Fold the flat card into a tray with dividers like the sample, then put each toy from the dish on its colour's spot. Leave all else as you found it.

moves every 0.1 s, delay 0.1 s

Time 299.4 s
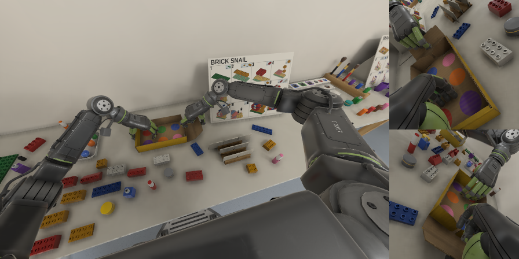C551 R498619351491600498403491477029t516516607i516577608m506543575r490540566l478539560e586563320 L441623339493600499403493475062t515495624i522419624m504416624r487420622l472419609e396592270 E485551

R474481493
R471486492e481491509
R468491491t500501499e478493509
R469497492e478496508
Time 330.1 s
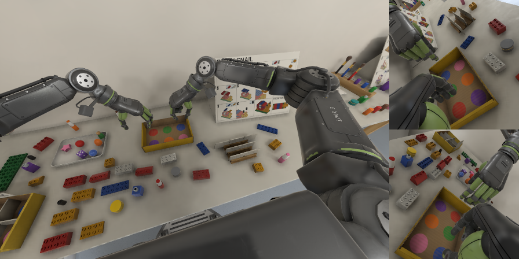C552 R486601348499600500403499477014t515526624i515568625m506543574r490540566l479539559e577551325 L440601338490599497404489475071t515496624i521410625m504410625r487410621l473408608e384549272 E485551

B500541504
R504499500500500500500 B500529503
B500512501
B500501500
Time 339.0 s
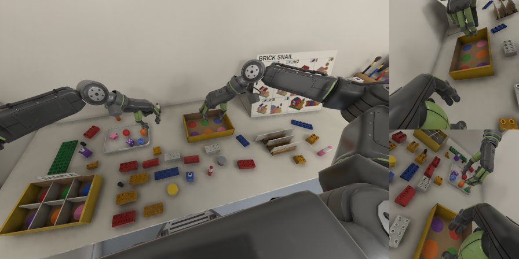C551 R524600347499600501400499503034t515524625i524572625m506573625r490540566l479539559e606550307 L455602342513599493427505432031t515475625i523430626m506428625r490460566l479461560e383550272 E485551

R546499497500518500500t500503499i500498499m500498499r500500499l500500499 L520501505499483494500t500497500m500505500e506491507
R546499497500518500500t500501500i500498500m500498500r499500500l501500500 L521500505499483493500t500498499i500502499m500502499l500500499
R546499497500518500500t500501500i500499500m500499500 L520501505498483493500t500498500i500501500m500503500
R546499497500518501500t500504499i500497500m500497500r500500498l500501499 L520502504498483493500t501497499i500502499
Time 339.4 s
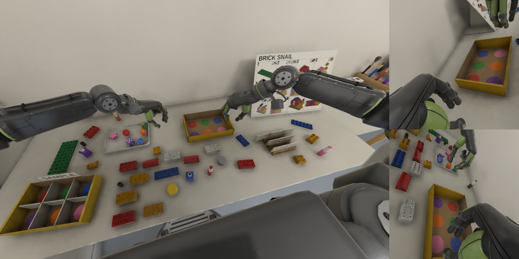C551 R544600345499600502405498530024t515528624i524567625m506567625r490540566l479539559e619551290 L465603345524597495447509415022t515471624i523436625m506434625r490460566l479461560e385547275 E485551

R546499497500518501500t500502500i500499500m500498500r501500500l500500501 L520502504499483493500t501495499i500503500m500502500r500500497l500500498
R546499497501518500500t500502500m500499500 L520501504499483494500t500501500i500499500m500501500r500499500l500499500
R546498497501518500500t500500501i500499501m500499501r500500501 L520501504498483493500t500502501r500500501l500500501
R546498497500518500500t500501500i500499500m500499500l500500499 L518501504498483493500
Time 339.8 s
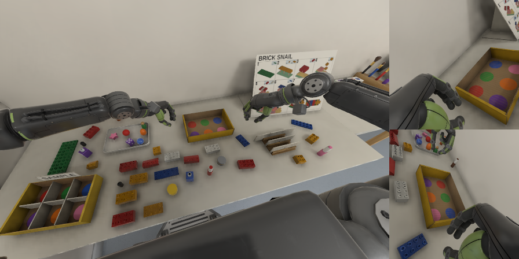C551 R565600344498600503417497556020t515530624i524565625m506565625r491540566l479539560e627551272 L474604347534594500471511405018t515469624i523437625m507435625r490460565l478461559e389548279 E485551

R546499497500518500500t500499500l500500499e506501468 L517501504498483493500
R546499497500518500500t500499500i500499500m500499500l500501500e504503469 L515500503499483493500e512513509
R546499497500518500500t500499500l500500501 L513500502499483493500
R546498497501518501500 L511500502499483493500
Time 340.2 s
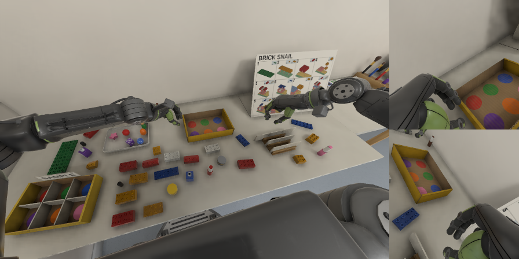C551 R585600343498600503436496576019t515530624i524564625m506564625r490540566l479539559e630551257 L482605350543590508497510401021t515471625i523435625m507435625r490460566l478461560e393555283 E485551

R546499496500518500500 L509502501498484494500
R546499497500518500500 L508500501498484494500
R543500497501518500500 L504499500499489495500
R538502497501517500500e500501485 L501499499500496498500
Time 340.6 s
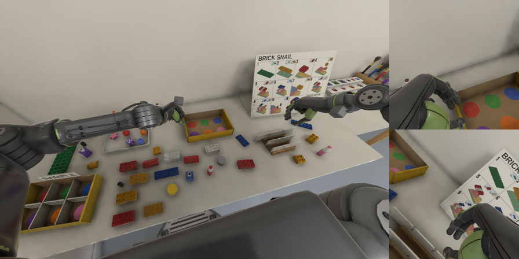C551 R606600342498600504459495591019t515529624i524564626m506564625r490540566l478539560e630551246 L486605351548586516522506403021t515471625i523435625m507435625r490460566l478461560e398561286 E485551

R528506498500513500500e500502491
R517510499500509500500
R508508499 L499499500500500500500
R502503499
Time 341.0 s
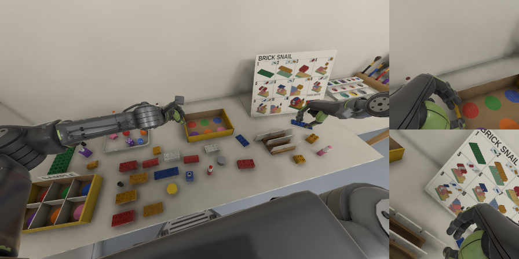C551 R617604341499600505476495597019t515529624i524564626m506564625r490540566l478539560e629550242 L486605351549585517523506403021t515471625i523435625m507435625r490460566l478461560e398562286 E485551

hold
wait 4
R497498500 L499500499
hold
hold
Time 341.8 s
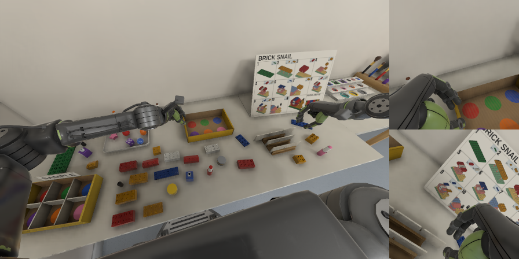C551 R617604341499600505476495597019t515529624i524564626m506564625r490540566l478539560e629550242 L486605351549586517524506403021t515471625i523435625m507435625r490460566l478461560e398562286 E485551

hold
R495508503
R491519507
R490526508500501500500
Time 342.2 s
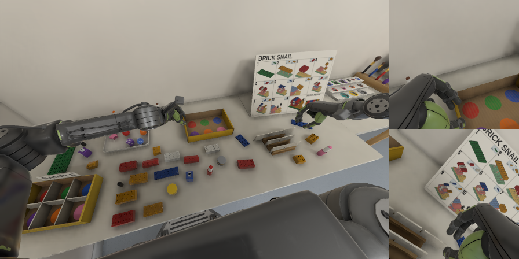C551 R616605342499600505476495597019t515529624i524564626m506564625r490540566l478539560e629550243 L486605351549586517524506403021t515471625i523435625m507435625r490460566l478461560e398562286 E485551

R492527506
R496523503
R499516500
R499507499
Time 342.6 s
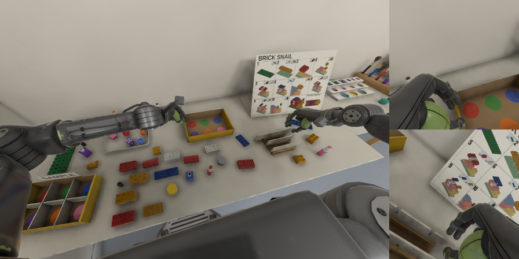C551 R613617344499600505477495597019t515529624i524564626m506564625r490540566l478539560e630550248 L486605351549586517524506403021t515471625i523435625m507435625r490460566l478461560e398562286 E485551

hold
R499499499
Rt500505500i500496500m500496500
Rt500505499i500497499m500497499l500500499
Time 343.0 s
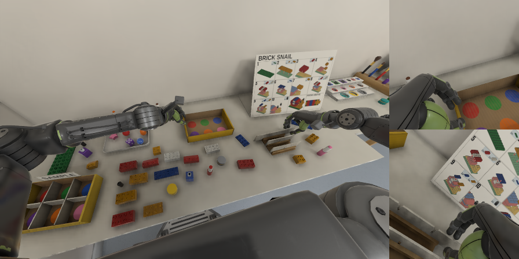C551 R613619344499600505477495597019t515530624i524563626m506564625r490540566l478539560e630550248 L486605351549586517524506403021t515471625i523435625m507435625r490460566l478461560e398562286 E485551

Rt500504500i500497500m500496500
Rt501506499i499496499m500497499
Rt500500501i500499500m500499500l501500500
Rt500505499i499497499m500497499r500500499
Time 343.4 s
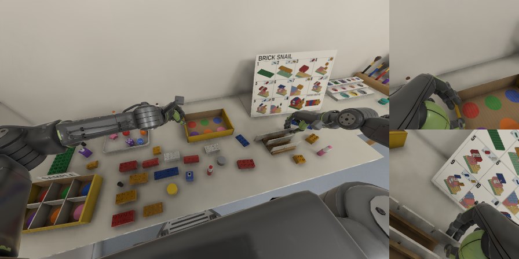C551 R613619344499600505477495597008t515536624i523559625m506559625r490540566l478539559e630550248 L486605351549586517524506403021t515471625i523435625m507435625r490460566l478461560e398562286 E485551

Rt500502501i500496501m500496501r500500501
Rt500504500i500497500
Ri501496500m500496500r500500501
Rt500504500i500494500m500495500
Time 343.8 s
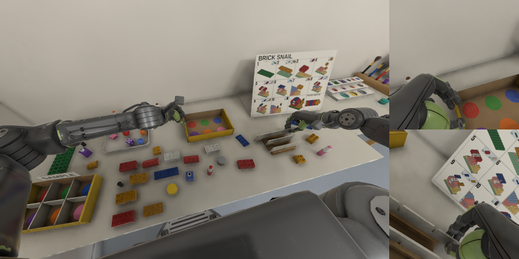C551 R613619344499600505477495597002t515538624i523555625m506555626r490540566l479539559e630550248 L486605351549586517524506403021t515471625i523435625m507435625r490460566l478461560e398562286 E485551

Rt500503499i500498500m500498499r500500499
Rt501511496i498496498m500495498r500500498l500500498
Rt502519492i498492495m499492495r500500497
Rt502521491i498491495m499491495r500500497l501500497
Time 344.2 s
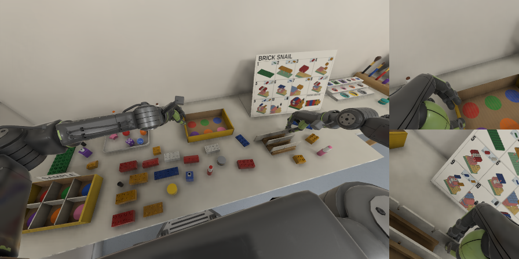C551 R613619344499600505477495597000t515540624i523553626m507554625r490540565l479539558e630550248 L486605351549586517524506403021t515471625i523435625m507435625r490460566l478461560e398562286 E485551

Rt502521492i498489495m499490495r500500497
Rt502520492r500500497l501501497
Rr500500497
Rm499489495r500500497l500500498
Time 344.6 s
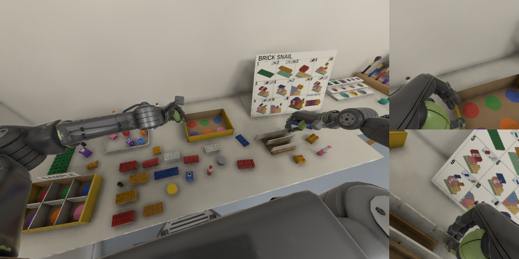C551 R613619344499600505477495597000t515541624i524554625m506554625r490540562l479540555e630550248 L486605351549586517524506403021t515471625i523435625m507435625r490460566l478461560e398562286 E485551

Rr500500497l500500498
hold
hold
R499494499r500501498l500501498
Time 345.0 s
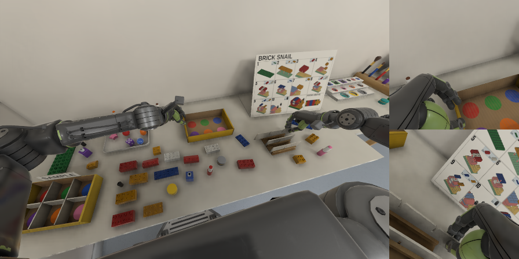C551 R613619344499600505477495597000t515541624i524554625m506554626r491540559l479540553e630550248 L486605351549586517524506403021t515471625i523435625m507435625r490460566l478461560e398562286 E485551

R499490499
R499486499
R499482499r499501499l500501499
R497476500e501503495
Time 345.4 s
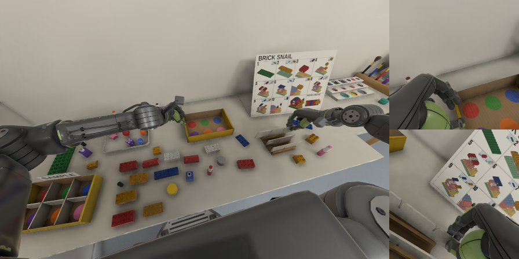C551 R613615344499600505477495597000t515541624i524554625m506554626r491540557l479541551e630550247 L486605351549586517524506403021t515471625i523435625m507435625r490460566l478461560e398562286 E485551

R493471500
R487464501m499489494r500502500
R480461503
R467471506
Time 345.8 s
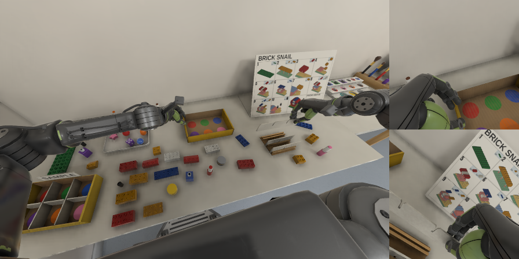C551 R609602345499600505477495597000t515541624i524554625m506553626r490542556l478542551e629550246 L486605351549586517524506403021t515471625i523435625m507435625r490460566l478461560e398562286 E485551

R455484508
R450493509
R449498509500501501500
R449500508
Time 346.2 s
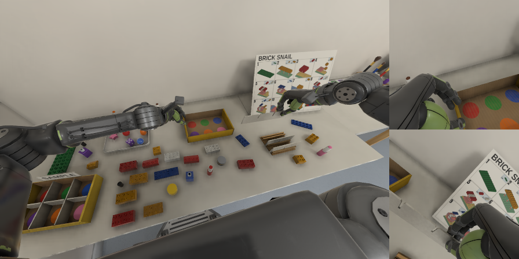C551 R590596349499600505477495597000t515541624i524554625m506553626r490543556l478542551e630549254 L486605351549586517524506403021t515471625i523435625m507435625r490460566l478461560e398562286 E485551

R449499508
R449498508
R448499508500501500500
R448499508
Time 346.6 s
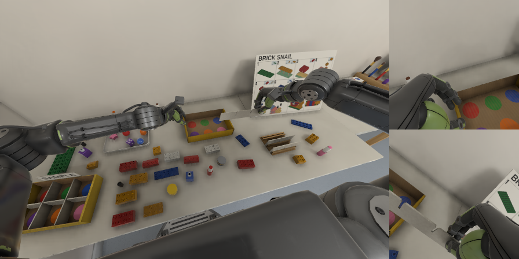C551 R568596354499600505478495597000t515541624i524554625m506553626r490543556l478542551e627550270 L486605351549586517524506403021t515471625i523435625m507435625r490460566l478461560e398562286 E485551

R449498509
R450498508e477500546
R451501507500501500500e474498544
R458510506
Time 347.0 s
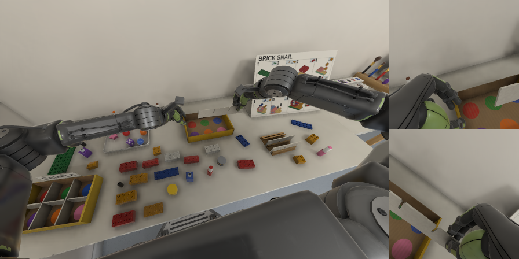C551 R546596358499600505479495598000t515541624i524554625m506553626r490543556l478542551e619552290 L486605351549586517524506403021t515471625i523435625m507435625r490460566l478461560e399562286 E485551

R468520505
R483523502500500501500t503519492i497488495r500500499
R494520500
R499511499
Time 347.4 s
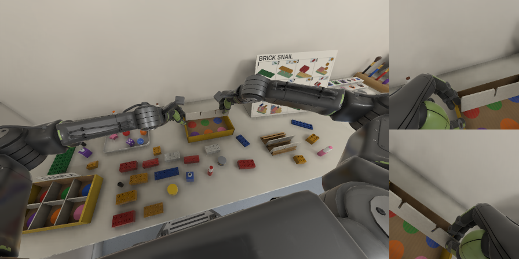C552 R535604361499600505480495598000t516541624i524553625m506553625r490543556l478542551e610553302 L486605351549586517524506403021t515471625i523435625m507435625r490460566l478461560e399562286 E485551

R499503498500500500500
hold
hold
R501499499504499496500
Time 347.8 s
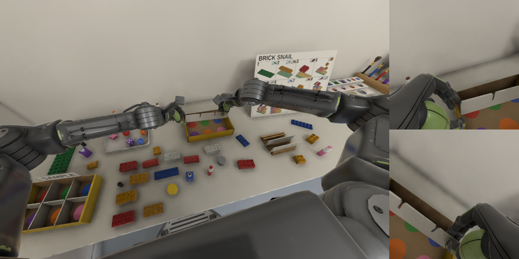C551 R535607361499600505480495598000t516541624i524553625m506553625r490543556l478542550e610555302 L486605351549586517523506403021t515471625i523435625m507435625r490460566l478461560e399562286 E485551

R503501500507498493500
R501505499505499493500
R498507498502499495500
R495504498501500497500
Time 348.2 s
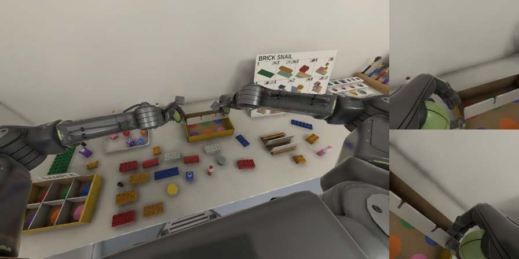C551 R536608361507599512477490597000t516541624i524553625m506553625r490543556l478542550e609555303 L486605351549586517524506403021t515471625i523435625m507435625r490460566l478461560e399562286 E485551

R494500498
R495499498
hold
hold
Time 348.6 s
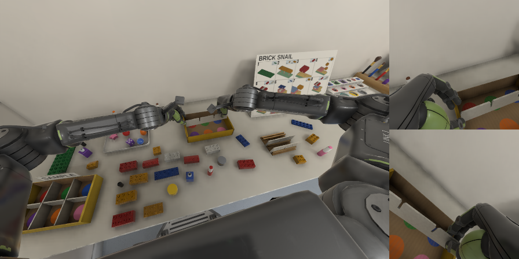C551 R534609361509599512477490597000t516541624i524553625m506553625r490543556l478542550e607556305 L486605351549586517524506403021t515471625i523435625m507435625r490460566l478461560e399562286 E485551

hold
hold
hold
R500498498
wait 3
R500500499500500501500
R501502500500500503500
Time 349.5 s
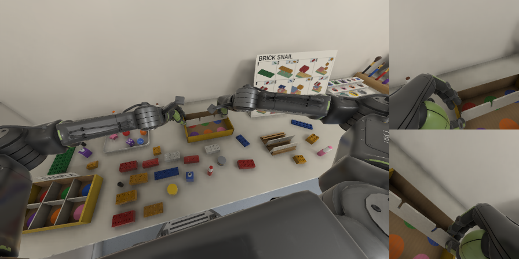C551 R534609360509599512477490597000t516541624i524553625m506553625r490543556l478542550e607556305 L486605351549586517524506403021t515471625i523435625m507435625r490460566l478461560e399562286 E485551

R501504500499500504500
R501504499499500504500
R500504499
R500504499500500502500t503519492i496487494
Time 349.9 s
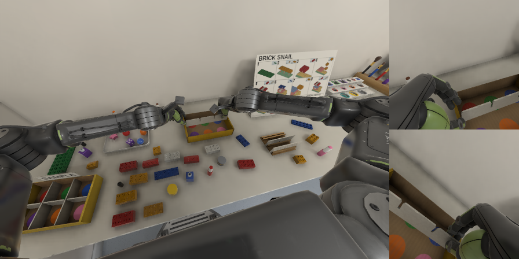C551 R535611361504599511478490597000t516541624i524553625m506553625r490543556l478542550e609557303 L486605351549586517524506403021t515471625i523435625m507435625r490460566l478461560e399562286 E485551

R500505499
R501505499500500501500
R500504499500500501500
R500504499
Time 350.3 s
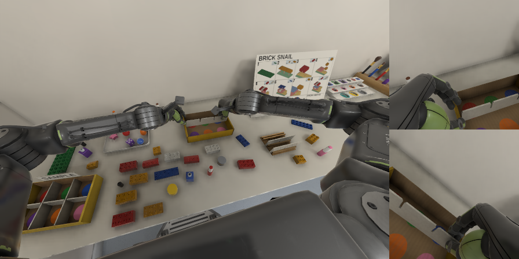C551 R535614361502599511478490597000t516541624i523554625m506553625r490543556l478542550e610558302 L486605351549586517524506403021t515471625i523435625m507435625r490460566l478461560e399562286 E485551

R500505499
R499505499
R499504499
R499504499
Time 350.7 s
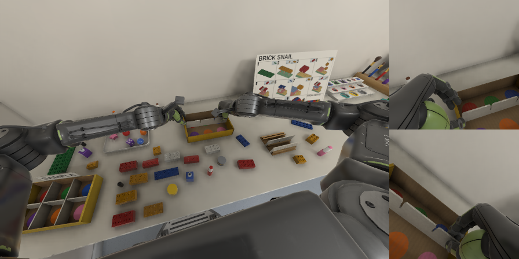C551 R535616361501599511478490597000t516541624i523554625m506553625r490543556l478542550e610559302 L486605351549586517524506403021t515471625i523435625m507435625r490460566l478461560e399562286 E485551

R499504499500500501500
R499504499
R500504499
R500505498
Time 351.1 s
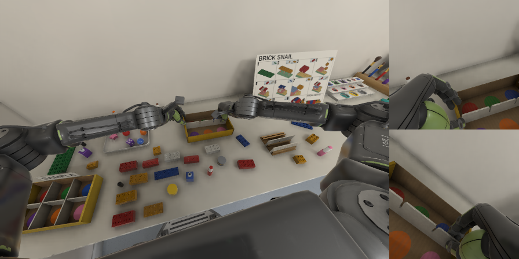C551 R535619361500599511478490597000t516541624i523554625m506553625r490543556l478542550e610560302 L486605351549586517524506403021t515471625i523435625m507435625r490460566l478461560e399562286 E485551

R499505498
R499504499
R500503499
R500499499t503519492m499491495
